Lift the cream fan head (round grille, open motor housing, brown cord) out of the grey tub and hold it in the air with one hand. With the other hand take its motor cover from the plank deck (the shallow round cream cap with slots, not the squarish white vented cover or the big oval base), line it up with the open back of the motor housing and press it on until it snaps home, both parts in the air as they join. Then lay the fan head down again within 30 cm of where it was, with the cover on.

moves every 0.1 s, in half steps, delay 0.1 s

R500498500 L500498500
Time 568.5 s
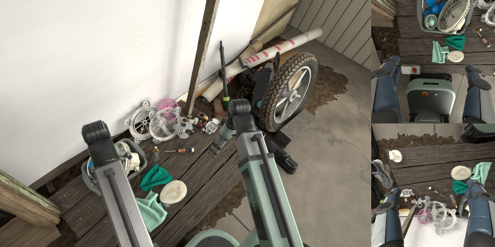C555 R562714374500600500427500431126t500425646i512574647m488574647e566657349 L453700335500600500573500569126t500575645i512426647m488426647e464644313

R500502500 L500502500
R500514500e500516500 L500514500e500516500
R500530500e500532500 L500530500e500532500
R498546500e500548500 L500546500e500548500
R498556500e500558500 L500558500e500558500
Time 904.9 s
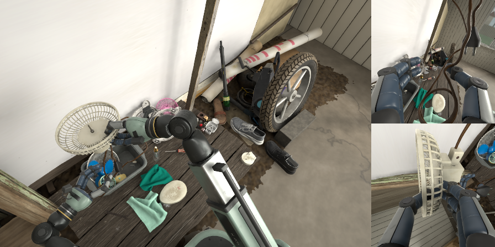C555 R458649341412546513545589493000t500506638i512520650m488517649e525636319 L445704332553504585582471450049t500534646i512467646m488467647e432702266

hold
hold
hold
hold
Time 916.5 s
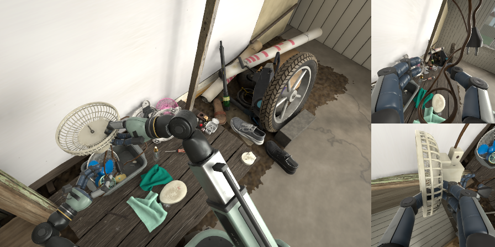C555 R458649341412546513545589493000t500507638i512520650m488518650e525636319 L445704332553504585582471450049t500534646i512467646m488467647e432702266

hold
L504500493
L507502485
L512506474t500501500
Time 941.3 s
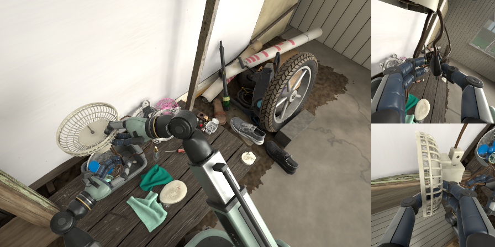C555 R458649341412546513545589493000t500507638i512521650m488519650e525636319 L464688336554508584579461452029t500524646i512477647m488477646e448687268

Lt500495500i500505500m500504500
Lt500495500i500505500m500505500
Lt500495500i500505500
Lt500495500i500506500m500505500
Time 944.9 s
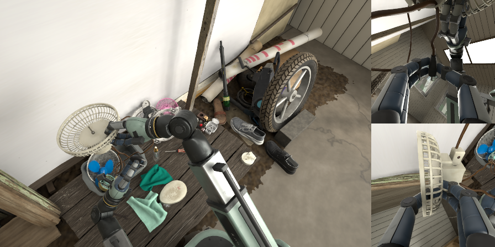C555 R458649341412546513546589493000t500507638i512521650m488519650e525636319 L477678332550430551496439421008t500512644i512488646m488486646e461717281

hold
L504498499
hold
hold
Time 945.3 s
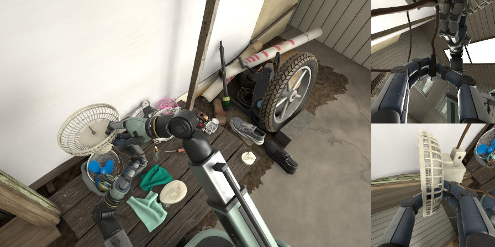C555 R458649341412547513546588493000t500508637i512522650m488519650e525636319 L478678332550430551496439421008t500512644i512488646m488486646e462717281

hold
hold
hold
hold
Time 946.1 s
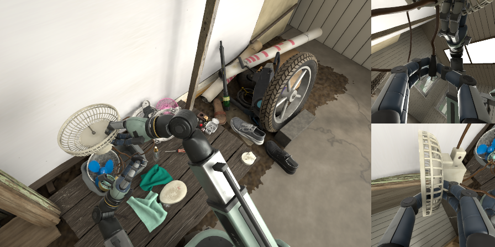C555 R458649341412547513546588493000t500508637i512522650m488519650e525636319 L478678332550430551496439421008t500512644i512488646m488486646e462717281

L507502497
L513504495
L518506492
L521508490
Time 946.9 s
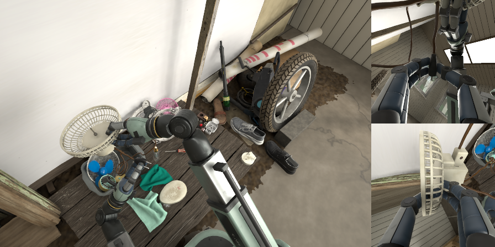C555 R459650341413548513547588492000t500508637i512523650m488520650e525635319 L481680331550430551496439421008t500512644i512488646m488486646e464718279

hold
L512504494
L518506494
L520506492
Rt500514490i500458480m500460480 L522506493
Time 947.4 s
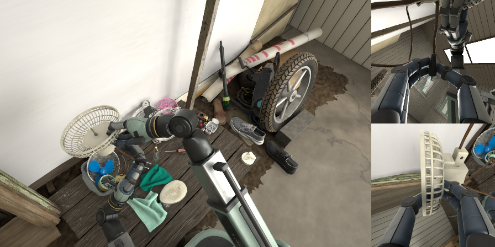C555 R459650341414549512548587492000t500509636i512524650m488521650e525635319 L482680330550430551496439421008t500512644i512488646m488486646e465718279

L520506494
Lt500468479i500527485m500527486
hold
Lm500519490
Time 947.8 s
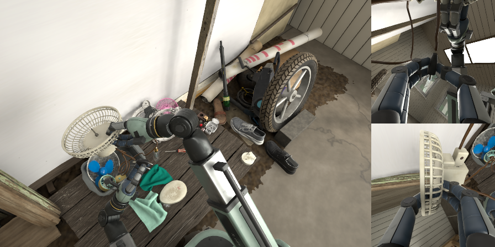C555 R459650341414549512549587492000t500507637i512522649m488520649e525635319 L483681330550430552496439421003t500510643i512487646m488493643e466719278

hold
hold
hold
L513502495
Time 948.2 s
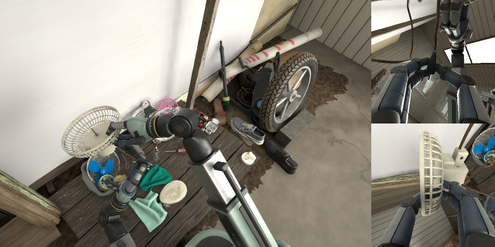C555 R459650341414549512549587492000t500507638i512522649m488520649e525635319 L483681330550430552496439421002t500510643i512487646m488493643e466719278

L518504494
L520506494
L520506494
hold
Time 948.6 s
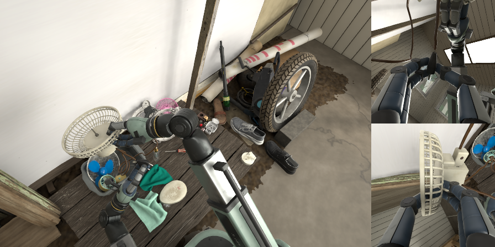C555 R459650341414550512549587492000t500507637i512523649m488520649e525635319 L483681330549430552496439421002t500510643i512487646m488494643e467719278

hold
hold
hold
hold
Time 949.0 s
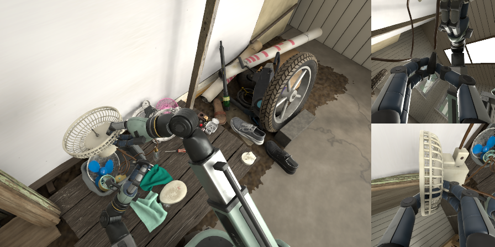C555 R460650341414550512549587492000t500507637i512522649m488520649e525635319 L484681329549430552496439421002t500509643i512486646m488494643e468719278

hold
hold
hold
hold
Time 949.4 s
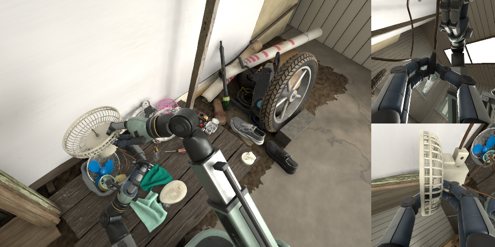C555 R460650341414550512549587492000t500507638i512522649m488520649e525635319 L484681329549430552496439421002t500509643i512486646m488494643e468719278

hold
hold
hold
hold
hold
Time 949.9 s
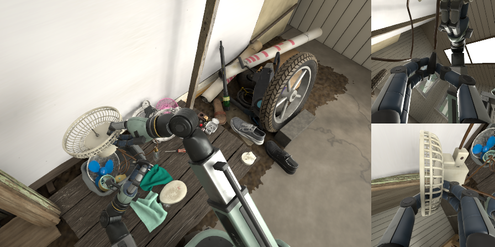C555 R460650341414550512549587491000t500507638i512523649m488520649e525635319 L484681329549430552496439421002t500509643i512486646m488494643e468719278

hold
hold
hold
hold
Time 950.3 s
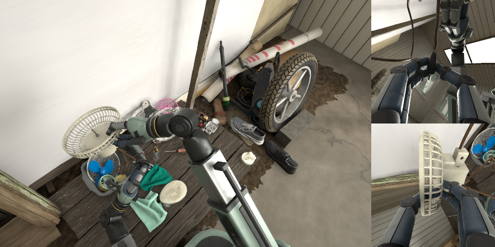C555 R460650341414550512549587492000t500506638i512522649m488520649e525635319 L484681329549430552496439421002t500509643i512486646m488494643e468719278

hold
hold
hold
hold
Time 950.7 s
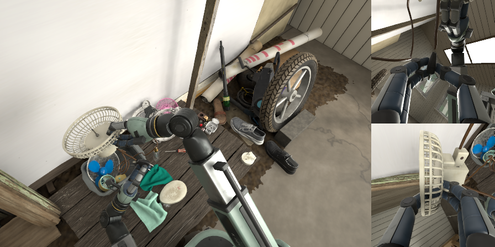C555 R460650341414550512549587491000t500507638i512522649m488520649e525635319 L484681329549430552496439421002t500509643i512486646m488494643e468719278

hold
hold
hold
Rt500517488m500462481
hold
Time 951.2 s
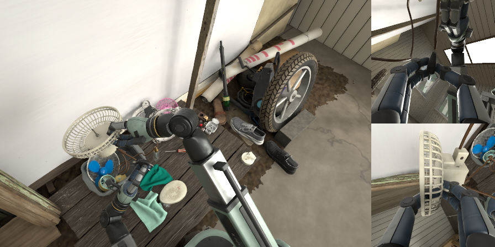C555 R460650341414550512549587492000t500507638i512522649m488519649e525635319 L484681329549430552496439421002t500509643i512486647m488494643e468719278

hold
hold
hold
hold
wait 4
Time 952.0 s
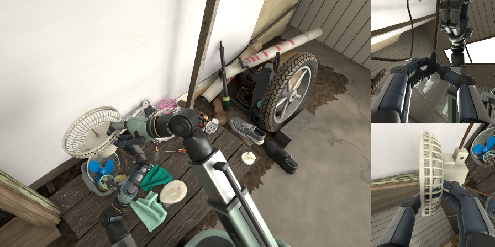C555 R460650341414550512549587491000t500507638i512523649m488520649e525635319 L484681329549430552496439421002t500509643i512486647m488494643e468719278

hold
hold
L511502496
L506498499
L498496501
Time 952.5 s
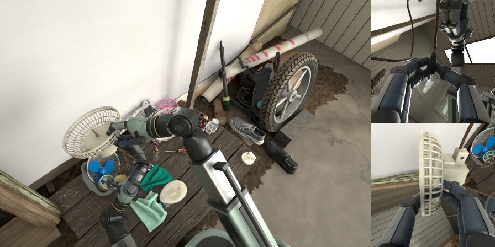C555 R460650341414550512549587491000t500507638i512522649m488520649e525635319 L484681330549430552496439421002t500509643i512486647m488494643e467719278

L490492506
L484490509
R492492500 L477488509
L475488509
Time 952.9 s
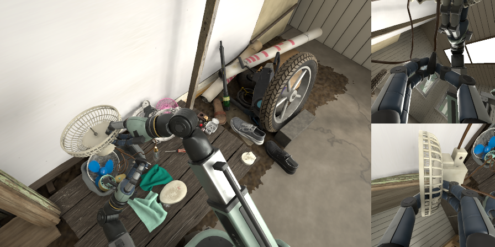C555 R459649341413548513548587492000t500506639i512521649m488518649e525635319 L481680331550430551496439421002t500509643i512486646m488494643e464718280

L473488508499498506500
Rt500519485i500463481m500465482 L473494508494494515500
L476500507491492522500t500475485i500525488m500515492
L478506505487488530500t500480489i500521491m500511495
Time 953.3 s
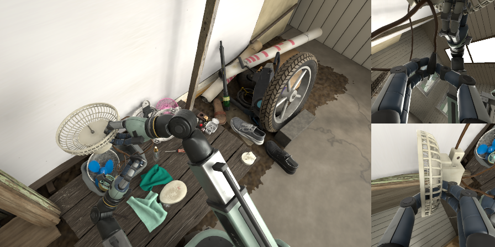C555 R458649341412546513546589493000t500506639i512519649m488517649e525636319 L476679333553434553500437422002t500509643i512486646m488494643e458715280

L483510502486486534500
L483512502486482536500
L485512503485480538500
L485512503485480538500
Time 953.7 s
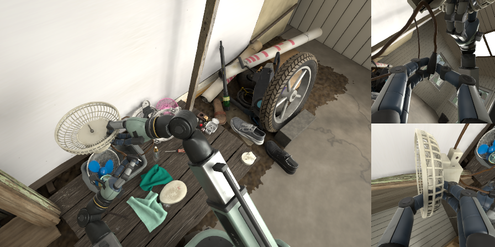C555 R458649341412546513545589493000t500507638i512520649m488517649e525636319 L473681334559451564521433429003t500510643i512486646m488494643e453708275

L485510501488480536500
L485512501488480536500
Rt500521485i500465483m500467483 L485512503488480536500
L485510503489484539500
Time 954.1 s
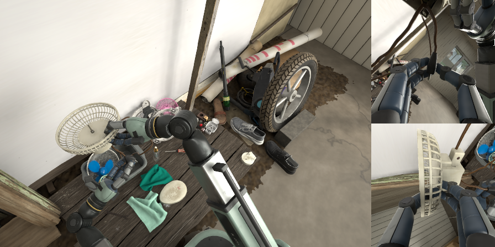C555 R458649341412546513545589493000t500505639i512519649m488516649e525636319 L470684334560470574544435438003t500510643i512486646m488494643e451701270

L483510502491486539500
Rt500520484i500463481m500466482 L483508502491488541500
L483510504491490541500
L485508505493492541500
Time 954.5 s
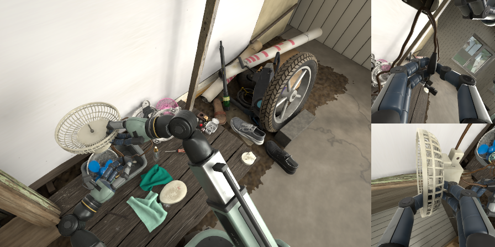C555 R458649341412546513545589493000t500507638i512520649m488517649e525636319 L467687335558490581564445447003t500510643i512486646m488494643e450694268

L485508505493494537500
L487504501495494532500
L491504502495496521500
L496500501497498512500
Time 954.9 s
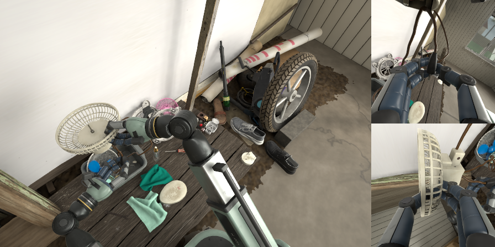C555 R458649341412546513545589493000t500505639i512519649m488516649e525636319 L465689336555505583577459452003t500510643i512486646m488494643e449688268

hold
hold
hold
hold
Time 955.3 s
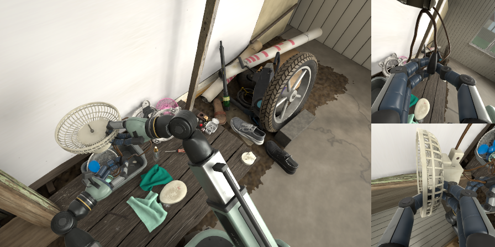C555 R458649341412546513545589493000t500506638i512520649m488516649e525636319 L464689336555508583579461452003t500510643i512486646m488494643e449688268

hold
hold
hold
hold
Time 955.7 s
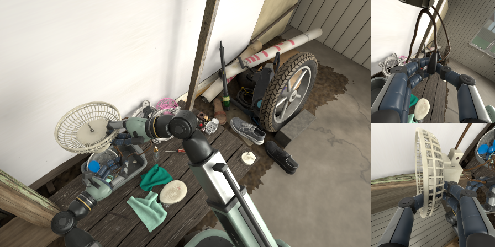C555 R458649341412546513545589493000t500506638i512519649m488516649e525636319 L464689336555508583579461452003t500510643i512486646m488494643e449688268

hold
hold
hold
hold
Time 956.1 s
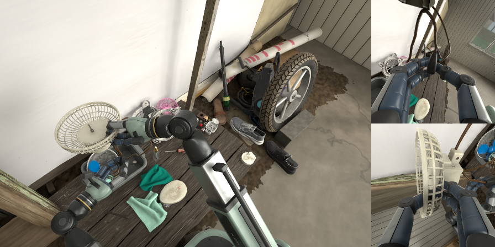C555 R458649341412546513545589493000t500506638i512519649m488516649e525636319 L464689336555508583579461452003t500510643i512486646m488494643e449688268

hold
hold
hold
hold
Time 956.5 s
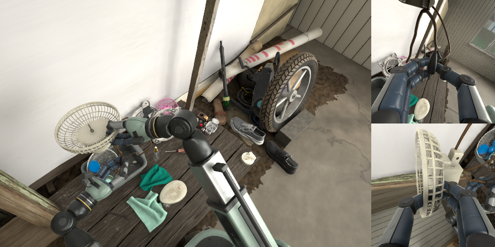C555 R458649341412546513545589493000t500506638i512519649m488516649e525636319 L464689336555508583579461452003t500510643i512486646m488494643e449688268

hold
hold
hold
hold
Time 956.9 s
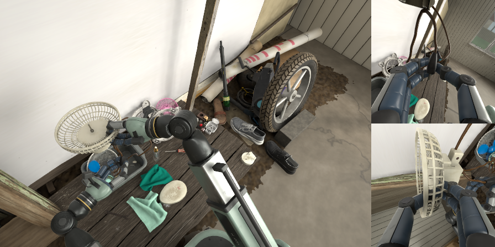C555 R458649341412546513545589493000t500506638i512519649m488516649e525636319 L464689336555508583579461452003t500510643i512486646m488494643e449688268

hold
hold
L500500498
L500504498
L499512498
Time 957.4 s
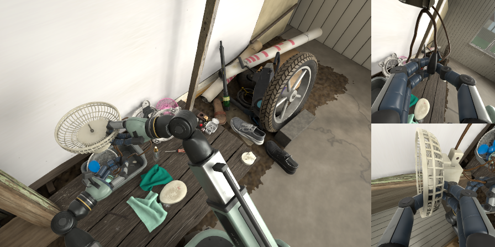C555 R458649341412546513545589493000t500506638i512519649m488516649e525636319 L464690336555508583579461452003t500510643i512486646m488494643e449688268

L499522498
L499530498
L499532498
L499532498
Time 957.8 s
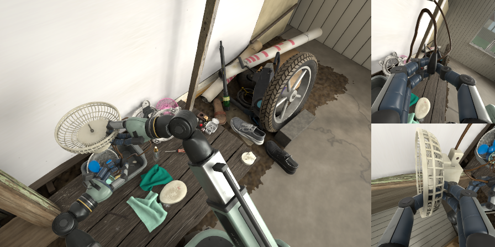C555 R458649341412546513545589493000t500506638i512519649m488516649e525636319 L464694335555508583579461452003t500510643i512486646m488494643e449692267

L499528498
L499520498
L498512500
L500504500
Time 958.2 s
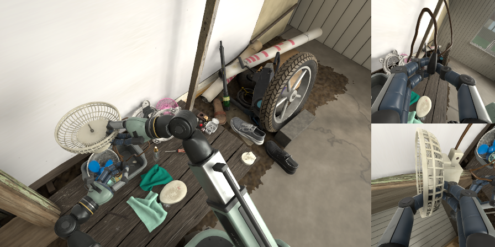C555 R458649341412546513545589493000t500506638i512519649m488516649e525636319 L463699335555508583579461452003t500510643i512486646m488494643e448696267

hold
hold
hold
hold
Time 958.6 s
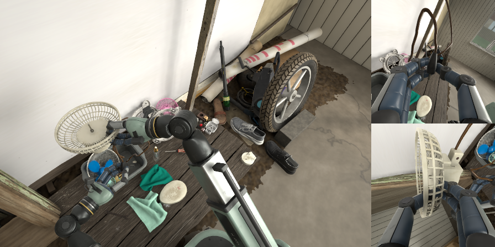C555 R458649341412546513545589493000t500506638i512519649m488516649e525636319 L463699335555508583579461452003t500510643i512486646m488494643e448696267

hold
L497508493498500501500
L493520486495498503500
R500498498503496503500 L485540474488496506500
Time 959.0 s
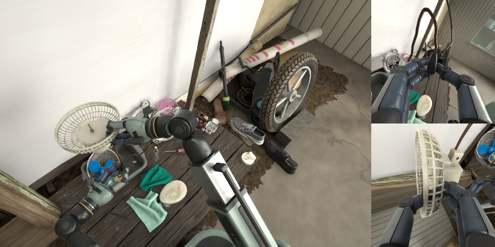C555 R458649341412546513545589493000t500506638i512519649m488516649e525636319 L463701334554509583579461453003t500510643i512486646m488494643e448696266

R499502498505494503500 L482556463482496508500
R499508496509488504500 L476572453475496511500t500478488i500520492
R497514493513484505500 L473582447471496512500t500477487i500521491m500513494
R496518491517478506500 L471582446466494515500t500474484i500524489m500515492
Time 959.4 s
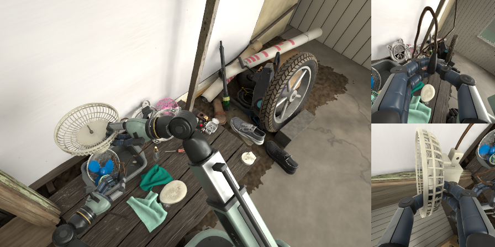C555 R457651340411544509544590500000t500506638i512519649m488516649e526639320 L459714327551524583582460461003t500510643i512486647m488494644e447700260

R494524490521472507500 L473576447465494519500t500471481i500527487m500518490
R494528490522470509500 L475570449463494520500t500470480i500528486m500519489
R494530488524468510500 L474568451461494520500
R494530488524468510500 L476566453461494520500
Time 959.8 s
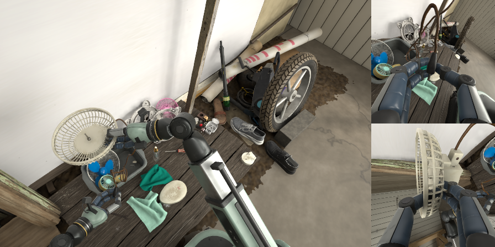C555 R456657338408540499539590519000t500506638i512520649m488516649e526645323 L454728317544547577588462473002t500509643i512486647m488494644e447700255

R494530488525466508500 L476566453461494520500
R493530488525466508500 L476566453461496520500
R493530488524466510500 L476568453460496522500
R493530488524468510500 L477568456462496522500
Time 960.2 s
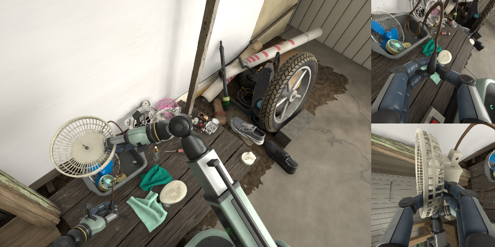C555 R455663336409538485530587540000t500506638i512520649m488516649e524651328 L449741308535569564593467484002t500509643i512486647m488494644e448700254

R493530488524468512500 L479570456464498524500
R493532488523470516500 L481572457464498524500
R493532488525472518500 L483576457464500524500
R493534488524476522500 L485576458463502526500
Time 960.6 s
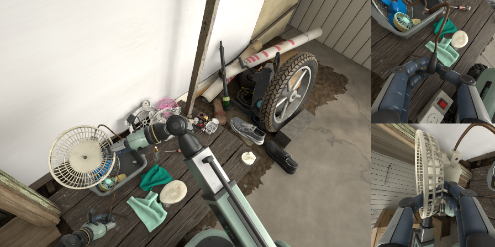C555 R453669334410534473514581557000t500506638i512520649m488516649e523658332 L445755300523585547597479492002t500509643i512486647m488494644e451702256

R493534486525478524500 L485576458465504527500
R493534486524478528500 L487578458465504527500
R493534486524478530500 L487578458465502527500
R493534488522480530500 L489580460466502525500
